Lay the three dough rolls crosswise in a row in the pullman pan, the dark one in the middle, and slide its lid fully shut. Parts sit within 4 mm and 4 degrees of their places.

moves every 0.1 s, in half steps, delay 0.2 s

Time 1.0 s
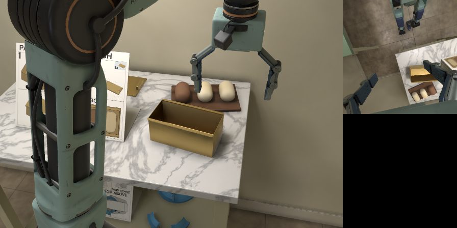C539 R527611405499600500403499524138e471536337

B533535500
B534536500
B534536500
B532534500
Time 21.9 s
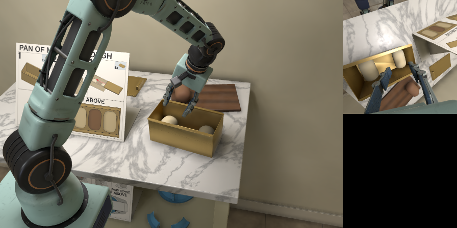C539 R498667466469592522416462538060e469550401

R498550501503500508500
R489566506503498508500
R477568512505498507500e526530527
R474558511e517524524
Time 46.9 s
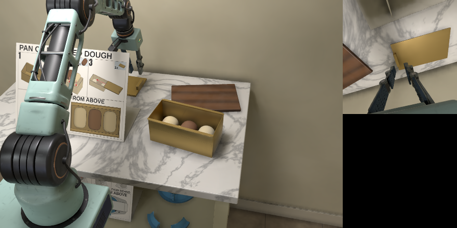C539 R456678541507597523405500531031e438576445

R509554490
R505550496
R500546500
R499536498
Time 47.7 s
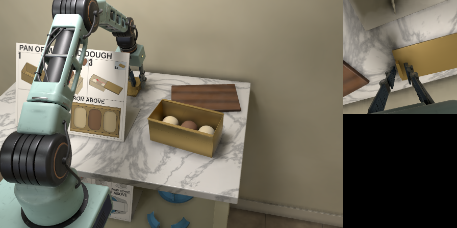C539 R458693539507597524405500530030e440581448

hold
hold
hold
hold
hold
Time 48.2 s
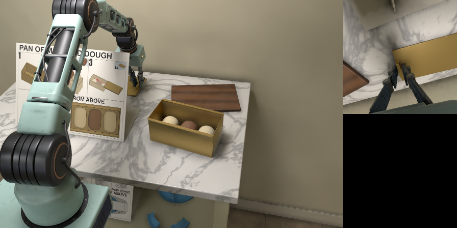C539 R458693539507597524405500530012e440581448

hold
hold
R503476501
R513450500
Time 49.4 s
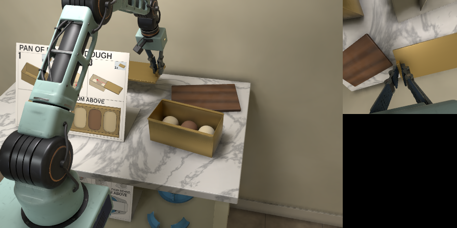C539 R482673532507597523405500531011e451572439

R588478437501510502500
R587480433500508500500
R584482432500506500500
R585484428
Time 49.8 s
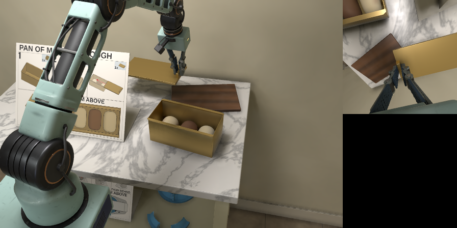C539 R504667518508597523408499538011e461565429

R582486426501502502500
R579488423
R581490423
R578492420
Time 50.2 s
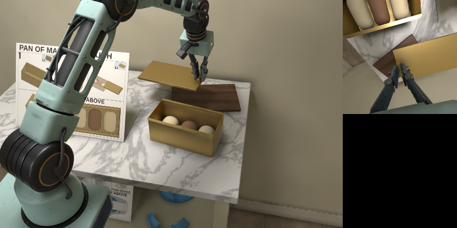C539 R520665504509597523409499540011e467562422

R573494419
R574494416
R574494415
R572496415
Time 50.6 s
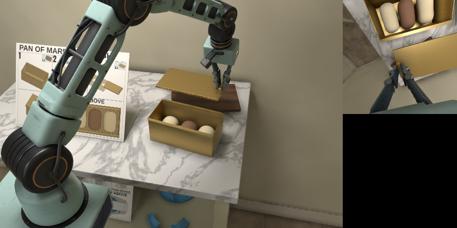C539 R537663487509597523409498540011e474560413

R570498416500502500500
R571500411
R568500410
R564502412
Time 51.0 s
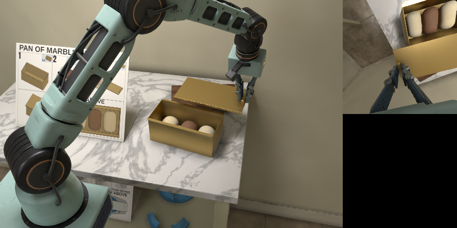C539 R553662468509597523409499541011e481560404

R564504412
R565504407
R559504409
R555506415
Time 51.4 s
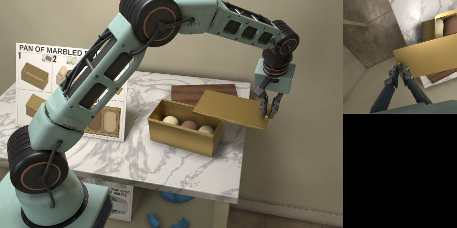C539 R568663449509597523409499541011e489563396

R544508432
R529508450
R512504474
hold
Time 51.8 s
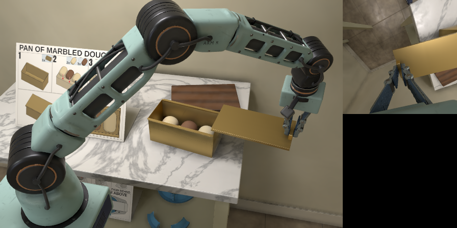C539 R580665430509597523409498541011e496567388

hold
hold
R500498500501500502500
hold
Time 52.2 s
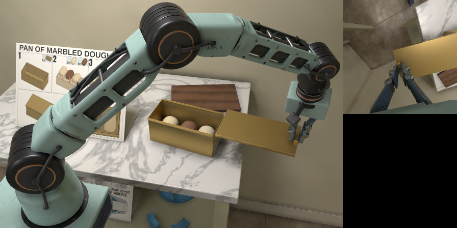C539 R582666427509597523409499541011e496567386

hold
R500498500501500502500
hold
hold
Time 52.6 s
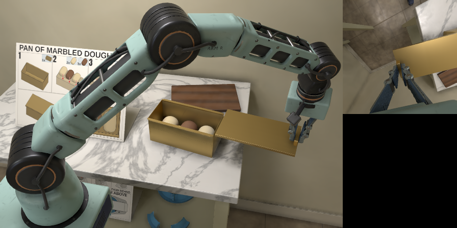C539 R582665427509597523409499541011e497568386

R491502505502500499500
R486506509
R484510510502500499500
R489512506
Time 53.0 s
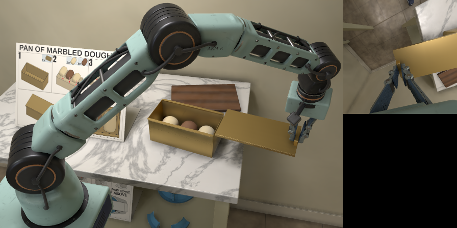C539 R582666427509597523409499541011e496567386

R491512503
R491510503
R487508505
R485506505
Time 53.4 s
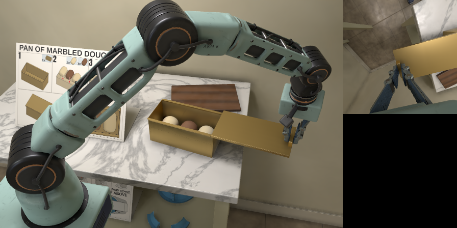C539 R579669429510597524409499541011e495566387

R484502508
R480500509
R474498511
R474498511
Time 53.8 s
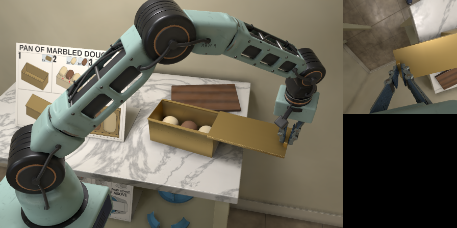C539 R576670430509597524409498541011e494565387

R484500508
R494500502
hold
R500498500499500498500
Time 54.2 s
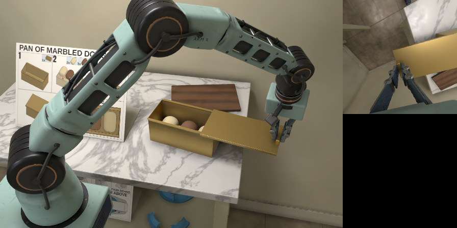C539 R571670432509597524409499541011e491562388

hold
R500500500
hold
hold
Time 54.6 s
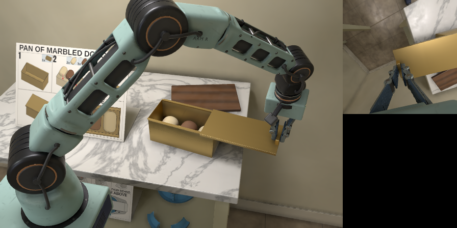C539 R571670432510597523409499541011e491562388

R478498510501500497500
R452498521501500496500
R430498531
R423500536
R420500537
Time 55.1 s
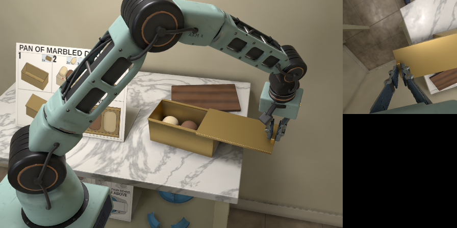C539 R564670435511596524409500541011e485557389

R420498537501500502510
R418498537501500502507
R422496536
R427498532
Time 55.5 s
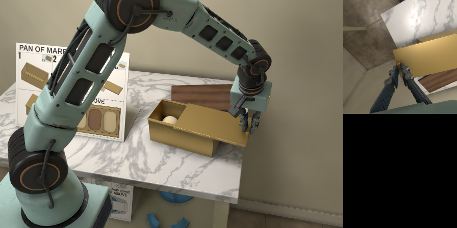C539 R549670442511597524409500542012e478552391

R436498529
R451498524
R467500516
R482500509
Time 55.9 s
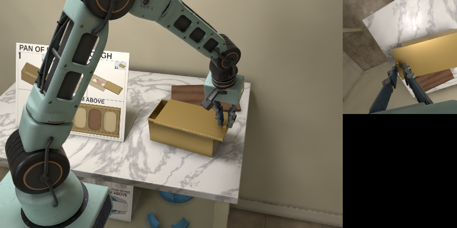C539 R533669449511596524409501542019e468547393

R489500506
R494500502
hold
hold
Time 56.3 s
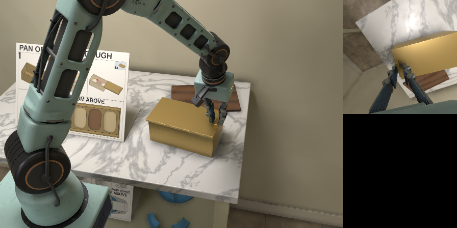C539 R528669452511597524409500542019e466546394

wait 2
R500484500500500500511
R499464498500500500540
R501442496500500500540
R499430490500500500540
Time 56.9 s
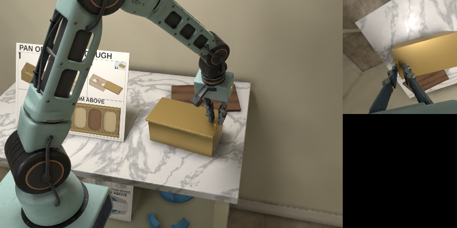C539 R528668452511597524409500542019e465545393

R491426475500500500531
R485430463
R482450462
R487468469
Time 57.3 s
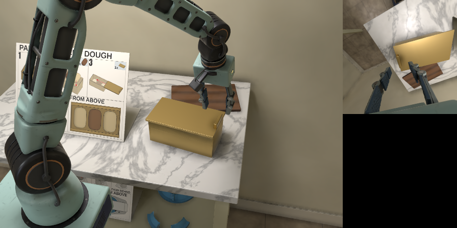C539 R527653449511596524409500542067e457541388

R492486484
hold
hold
hold
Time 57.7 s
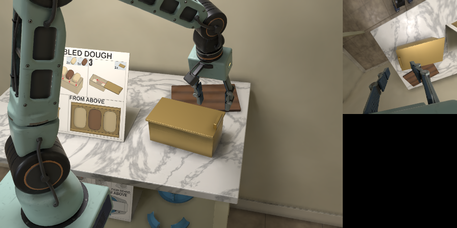C539 R524645443511596524409500542070e451538383

hold
hold
R500500500
hold
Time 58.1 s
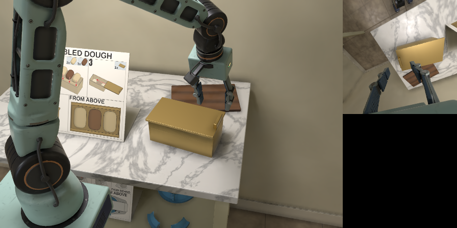C539 R524645443511596524409500542070e451538383

hold
hold
hold
hold
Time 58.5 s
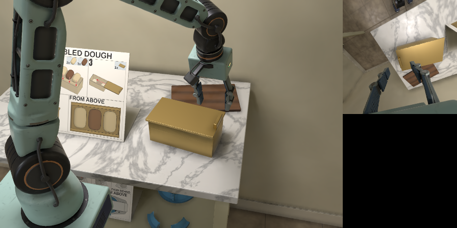C539 R524645443511596524409500542070e451538383

hold
hold
hold
hold
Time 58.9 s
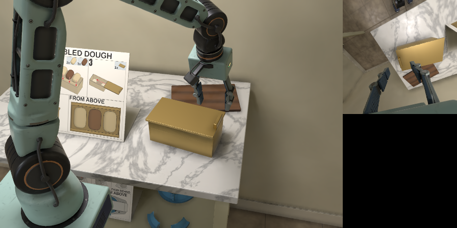C539 R524645443511596524409500542070e451538383

done
